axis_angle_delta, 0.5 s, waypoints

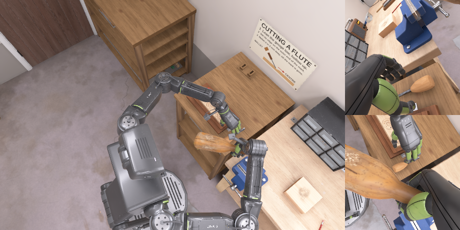R 468 -55 1095, -44 -15 -89, 63 66 -42, 0, tips 15 46 120, 21 51 124, 3 45 121, -12 46 118, -27 55 108. L 542 101 980, 6 -3 -100, -38 92 -5, 59, tips 15 -10 124, 21 -84 126, 4 -84 125, -13 -84 122, -28 -87 109. Base. Camera 95 -264 2278, 14 39 -91, 93 -38 -2

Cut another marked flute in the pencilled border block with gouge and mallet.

right position: 0.0 0.1 0.3; rotation: 0.90 0.43 0.03 0.9; thumb: 0.7 3.0 -1.7; index: -0.3 -3.5 -2.3; middle: 0.2 -0.6 -0.4; little: 0.0 0.0 0.0
left position: 0.4 -1.7 -5.8; rotation: 0.16 0.07 -0.98 12.1; gripper: 6.0; thumb: 0.0 0.0 0.0; index: 0.0 0.0 0.0; middle: 0.0 0.0 0.0; ring: 0.0 0.0 0.0; little: 0.0 0.1 0.0
base: 0.0 0.0 0.0
